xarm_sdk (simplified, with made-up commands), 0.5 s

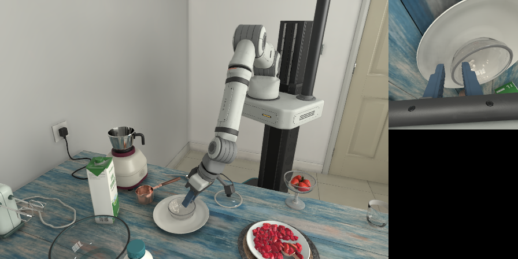R 673 201 36, 31 -34 -89, 92 34 19, 26. Camera 1085 751 586, -57 -72 -39, -79 62 1
arm.set_servo_cartesian([672.8, 201.4, 35.5, 167.7, 24.6, 105.2])
arm.set_gripper_position(197)

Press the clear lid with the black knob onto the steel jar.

arm.set_servo_cartesian([656.7, 215.7, 70.8, 168.6, 22.7, 105.6])
arm.set_gripper_position(421)
